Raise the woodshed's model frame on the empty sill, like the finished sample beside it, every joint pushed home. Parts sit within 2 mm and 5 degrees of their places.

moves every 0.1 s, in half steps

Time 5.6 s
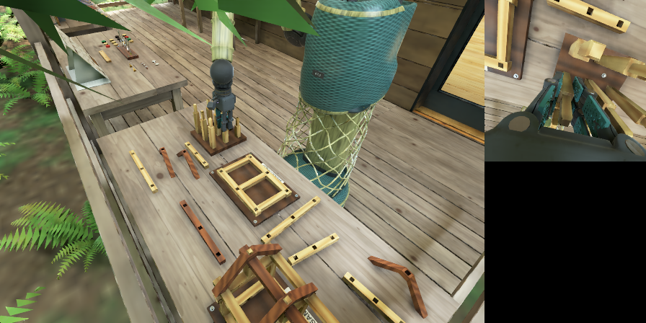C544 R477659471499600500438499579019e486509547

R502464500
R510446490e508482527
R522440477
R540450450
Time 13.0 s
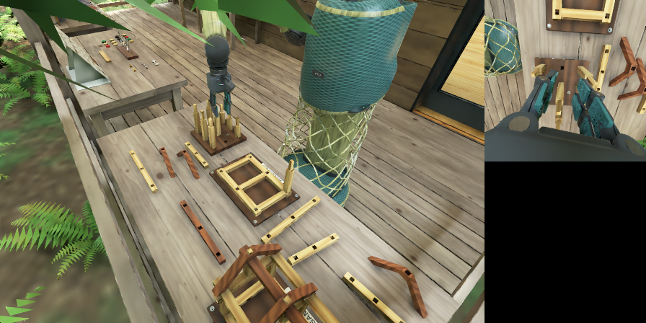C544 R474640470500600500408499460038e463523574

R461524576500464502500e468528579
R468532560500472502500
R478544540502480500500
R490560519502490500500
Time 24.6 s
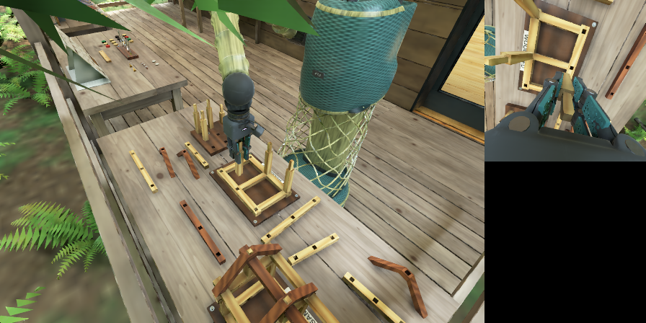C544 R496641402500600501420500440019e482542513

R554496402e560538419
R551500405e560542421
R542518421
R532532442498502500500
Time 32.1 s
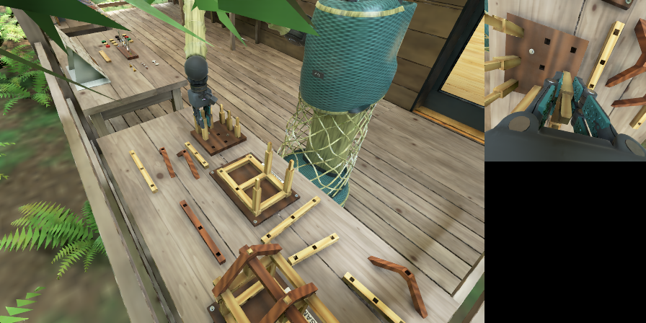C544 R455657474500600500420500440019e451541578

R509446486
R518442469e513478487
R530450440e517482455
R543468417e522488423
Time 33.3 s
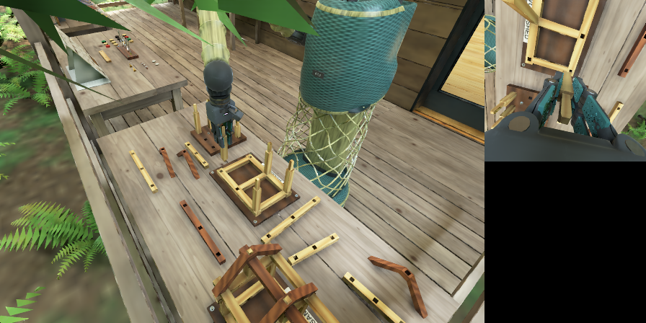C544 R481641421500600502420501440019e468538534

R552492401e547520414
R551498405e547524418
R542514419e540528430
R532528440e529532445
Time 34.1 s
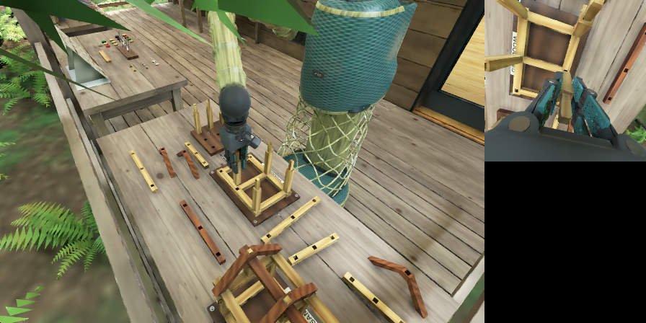C544 R493648399500600501420500440019e480547511

hold
R500508502
R500516502
R500520502
R500522500
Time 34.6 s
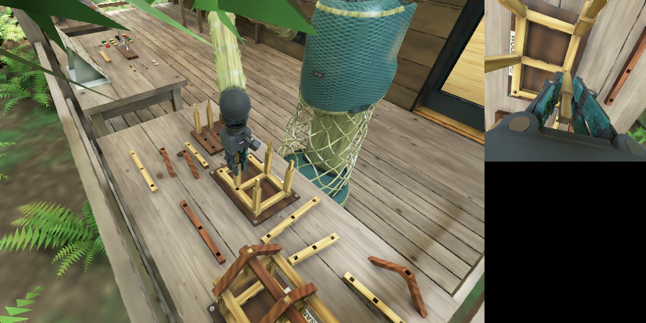C544 R493650399500600501420501440019e480548510

R500524500
R500526500
R500524500
R500524500
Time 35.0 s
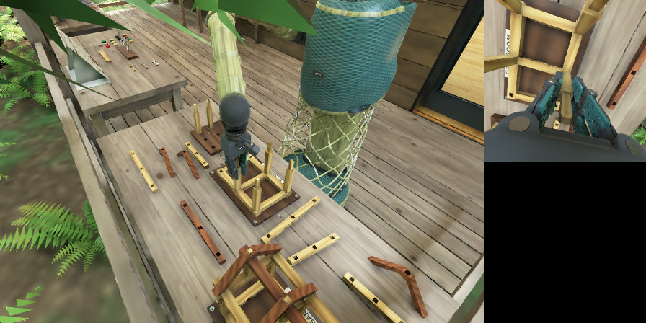C544 R493655400500600501420501440019e480551509

R500524500e491518498
R500520500500500500500e492514500
Re498506498
hold
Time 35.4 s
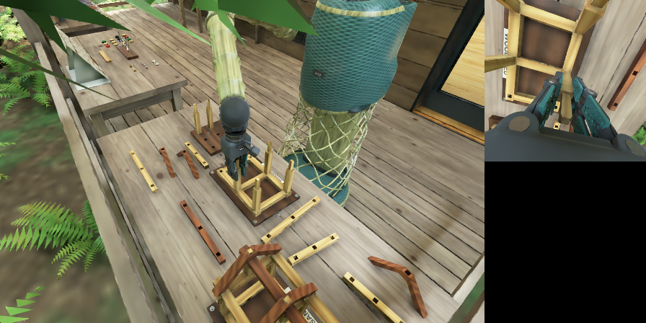C544 R493656400500600500420500440019e479552509

R500516500
hold
R500514500500500500519
R500508500
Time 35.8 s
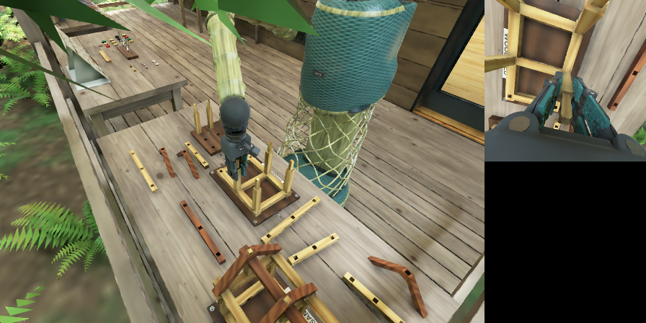C544 R493656400500600500420500440020e479552509

R500496500
R500486500500500500500
hold
hold
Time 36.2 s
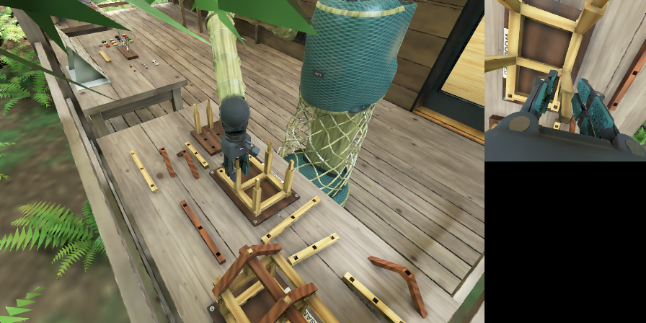C544 R493656400500600501420500440038e479552509

hold
R500482502
R502462502
R502432500
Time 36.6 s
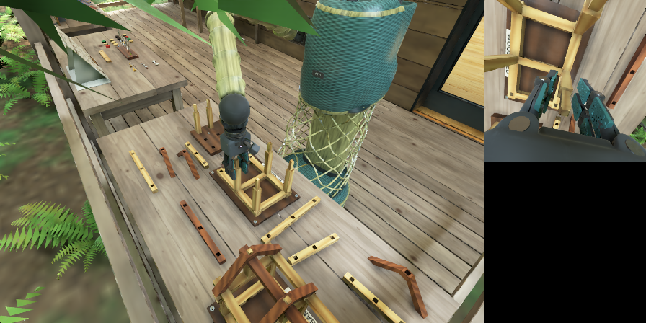C544 R493653400500600501420500440038e479549510

R500410502e505462521
R496402509e500460529
R491410523
R484430547
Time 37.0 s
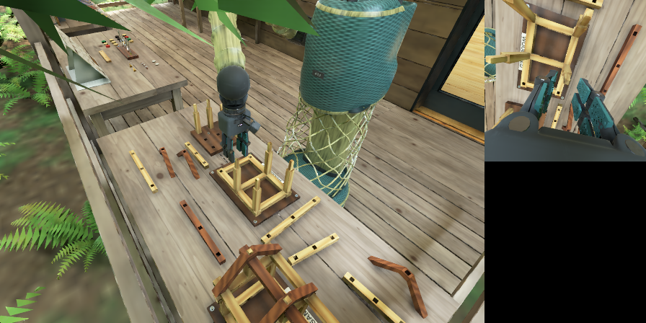C544 R492633402500600500420500440038e480540516

R477450571
R466470589e461464584
R463486600e457472591
R461500603e457478593
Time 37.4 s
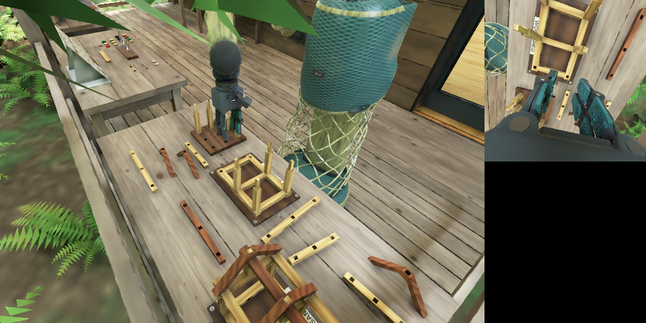C544 R486626417500600500420500440038e473532534

R463506602e461482593
R465508602e463486594
R464508604e467488593
R461508603e470492595
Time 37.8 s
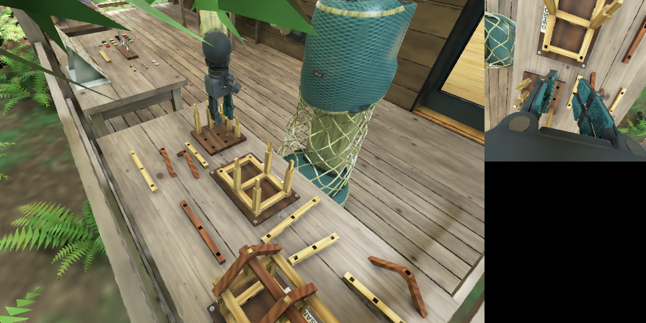C544 R479627439500600500420500440038e465528555

R463508602e472496596
R465508602500500502500e474500598
R463508602e479502599
R463506602e481506600
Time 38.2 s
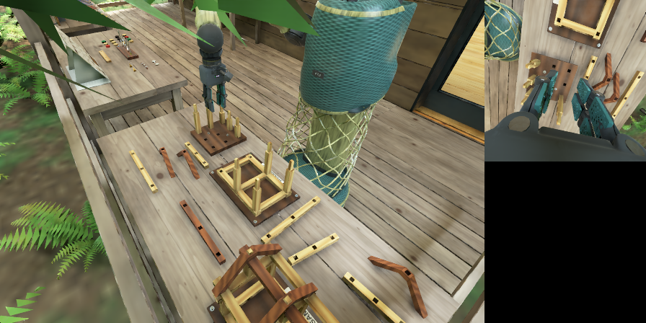C544 R469629464499600499420499440038e459528577

R463508602e483510600
R463510602e485514601
R464516598e487520599
R468530587e487526583
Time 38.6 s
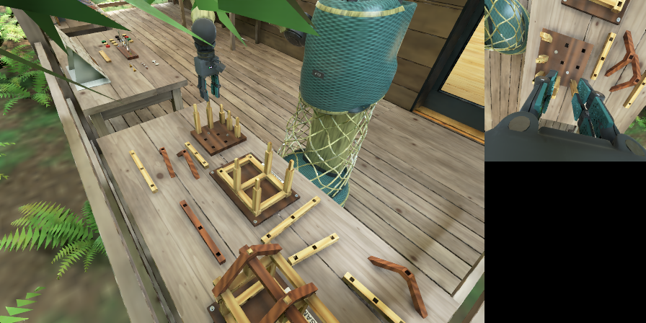C544 R462631487500600499420500440038e456531599

R474546569e489528560
R484570540e484530522
R492586518e481530490
R499590504e480528474
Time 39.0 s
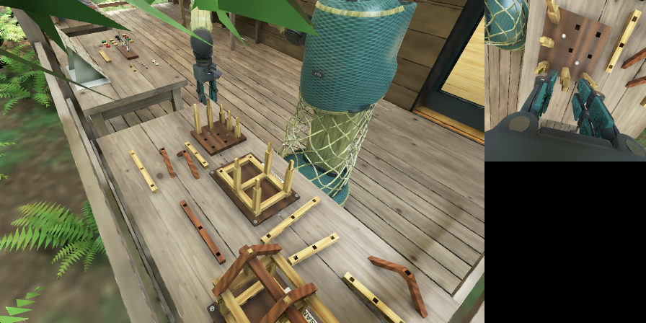C544 R458645497500600500420500440038e452538606

R500582500500502500500e483526471
R502560500e489520478
R502534500e493512487
R502514500e497506495
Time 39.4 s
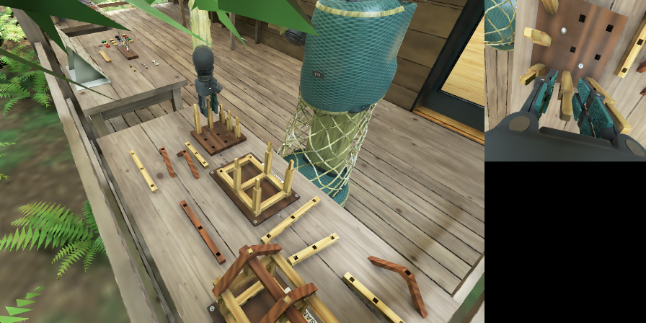C544 R458658497500600500419500441038e450542601

Re500502498
hold
hold
R500498500500500502472
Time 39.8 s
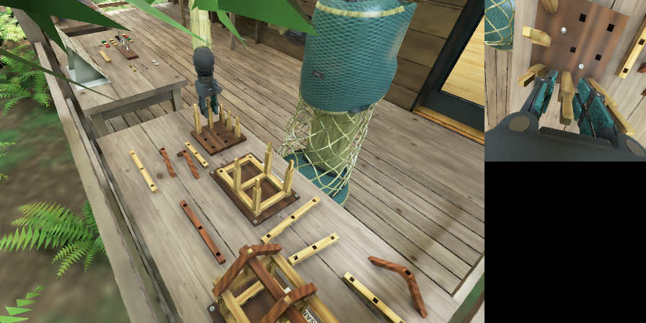C544 R458660497500600500419500441038e449542601

hold
R502498500500500500500
R502500500
hold
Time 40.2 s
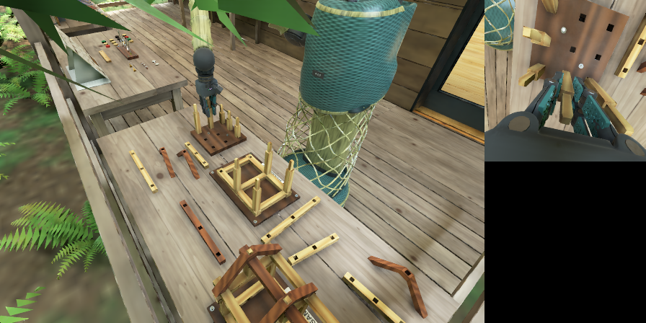C544 R458659497500600500419500441019e450542601

hold
R500482498
R502464498
R512448487e509482504
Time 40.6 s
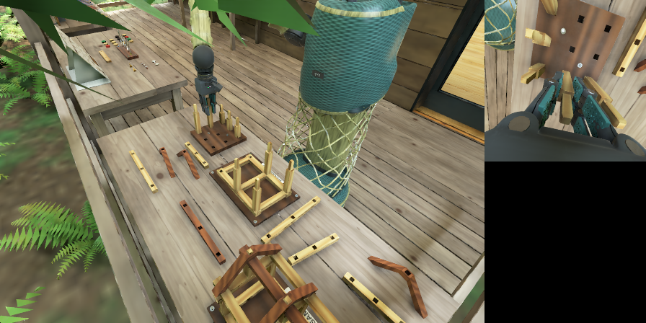C544 R458656497500600500419500441019e450540602

R525442474e512476489
R544452449e514470454
R562470427e516470423
R572482417e518472406
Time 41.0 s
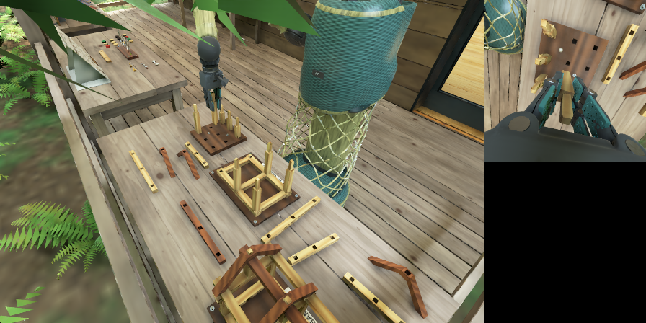C544 R466646487499600500419500441019e454534593

R574486416e520476405
R574486416e524480405
R574488416e526484404
R574490416500498500500e528488406
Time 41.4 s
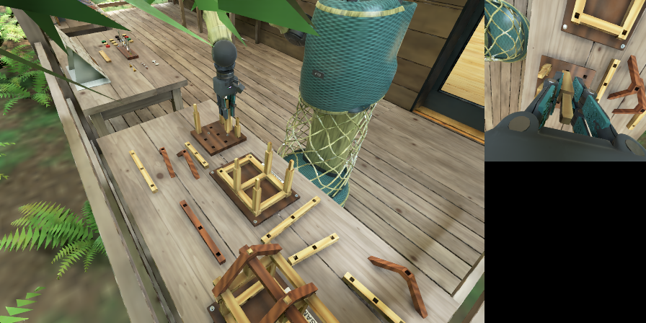C544 R480643471499600501419500441019e459529572

R574488416e533490407
R576490416e535492408
R572494419e536496412
R559510432e530504424
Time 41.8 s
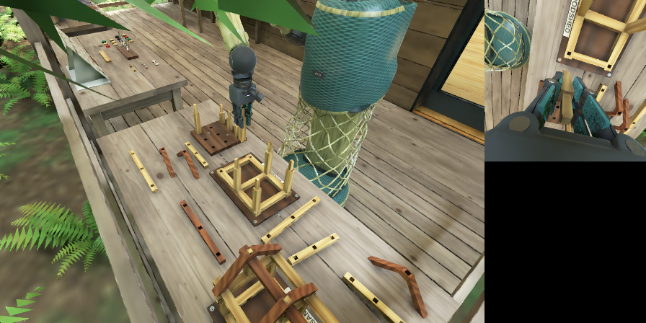C544 R498641450499600501420500440019e467527551

R546524449e521512436
R524530470e509514459
R508528490
R502516500
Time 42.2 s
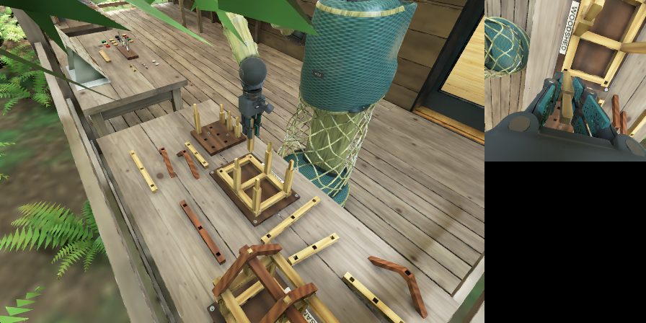C544 R504647443499600501420500440019e470530541

R500504500
hold
hold
hold
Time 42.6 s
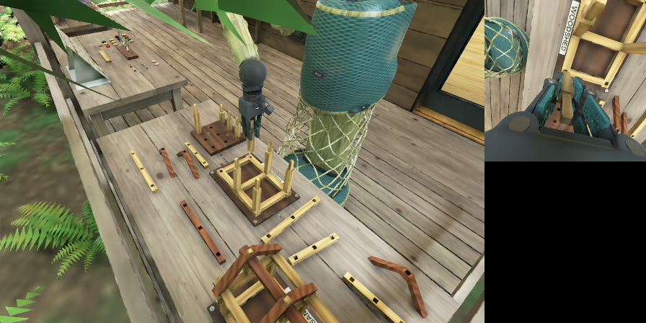C544 R505648443499600501420499440019e470530541

R498506502
R498514502
R500520500
R500522500
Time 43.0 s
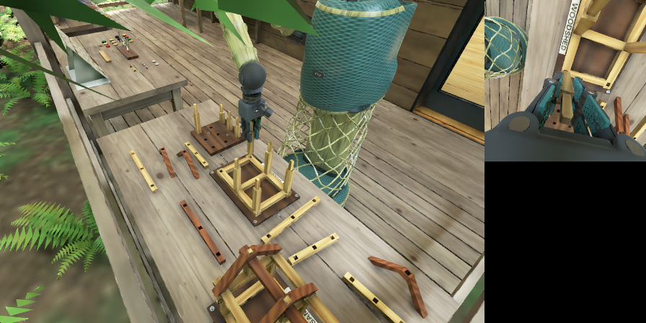C544 R504651443499600501420500440019e470531540

R500524500
R502526500
R502526500
R500524500
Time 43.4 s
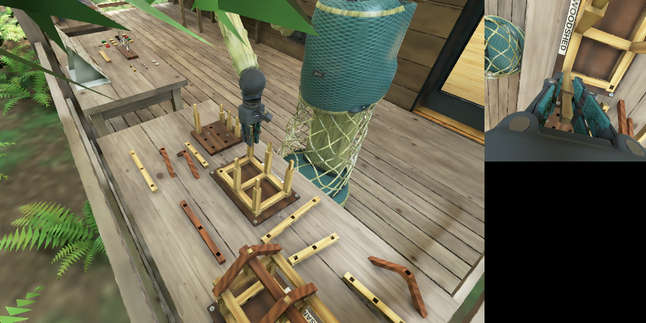C544 R504656443499600501420499440019e470533537

R500520500e493514495
R500516500
hold
hold
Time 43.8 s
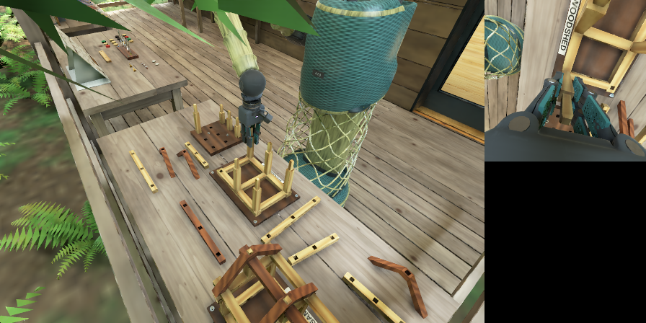C544 R504657443499600500420499440019e469534537

R500508500500500500519
R500502500
R500500500
hold
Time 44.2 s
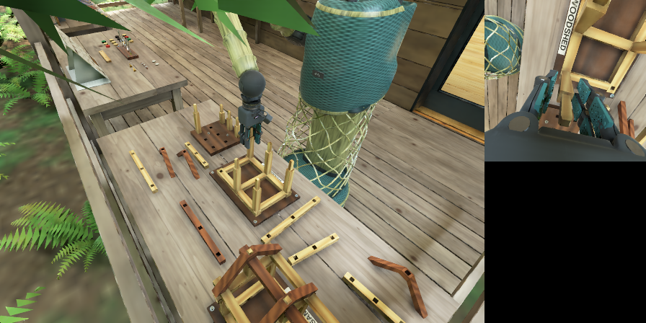C544 R504657443499600500420499440038e469534537

hold
hold
hold
hold
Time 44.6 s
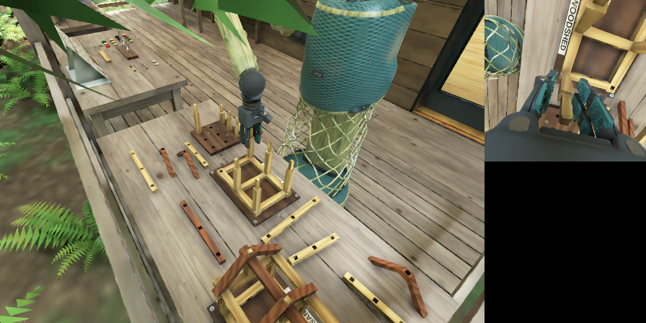C544 R504657443499600500420499440038e469534537

R502484500
R498468502
R488458519
R474458539e482484557
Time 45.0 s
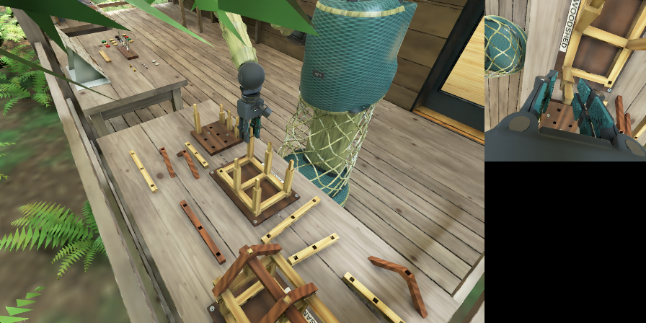C544 R503651444499600500420499440038e469531541

R456462559e471488580
R443468574
R438470581
R436470580e471494603
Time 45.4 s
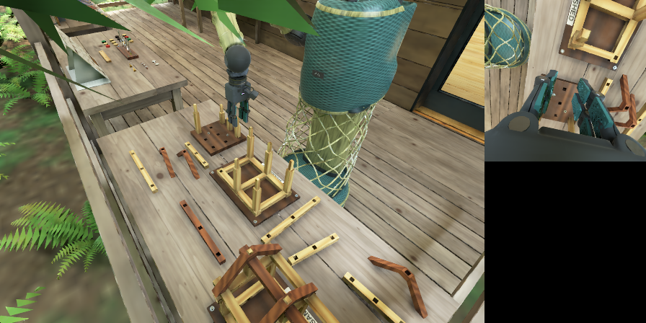C544 R492644459499600500420499440038e463528560

R430470575e471504603
R423470568e476506597
R417468559502500500500e481508590
R415470551e483512582
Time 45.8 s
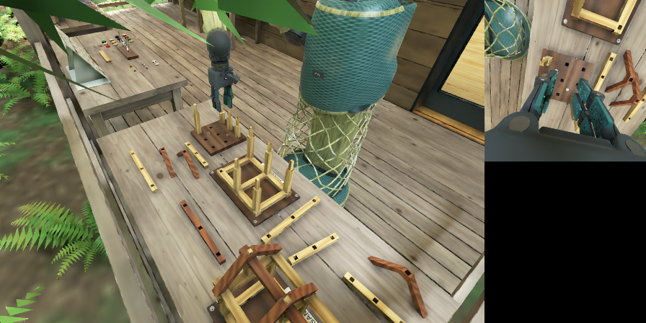C544 R473636476500600500420500440038e458529582

R409470545e483516573
R404472540
R405482535
R412496530
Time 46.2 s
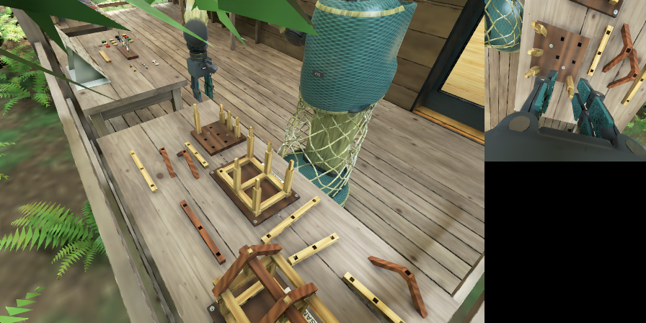C544 R456631483500600500420500440038e455533596

R431520521e485528524
R454544514
R477574507500500500500
R494592501e481532480
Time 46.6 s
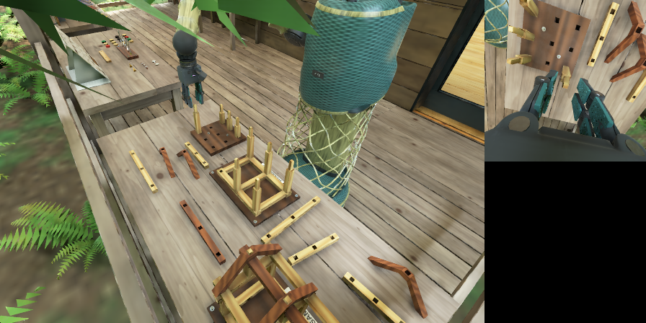C544 R445640487500600500420500440038e451539599

R502592500e480534476
R502582500e483530477
R502558500
R502534500
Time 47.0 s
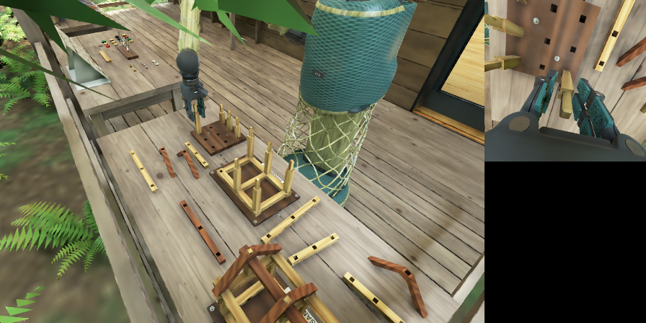C544 R445658487500600500420501440038e448545594

R502512500
hold
R500500500
hold
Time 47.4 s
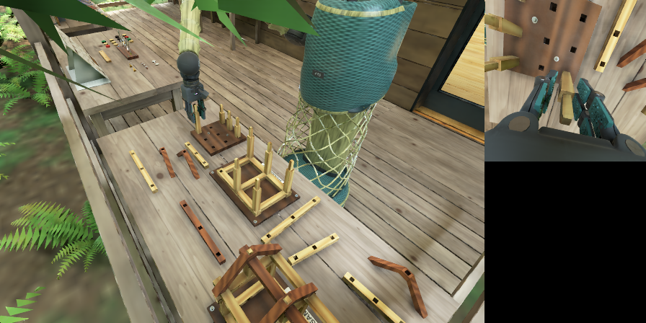C544 R445660487500600500420500440038e447546594

hold
hold
R502498500500500500472
hold
hold
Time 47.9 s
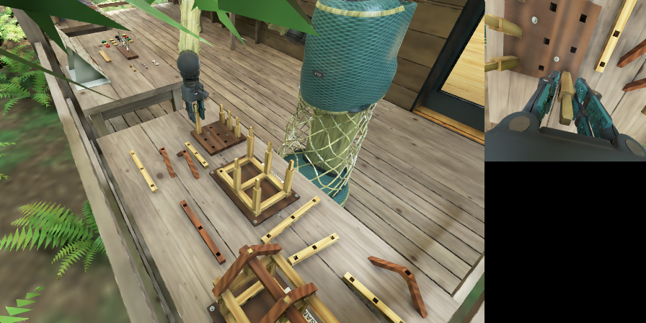C544 R445660487500600500420500440020e447546593

hold
hold
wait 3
R500484500
R500466498
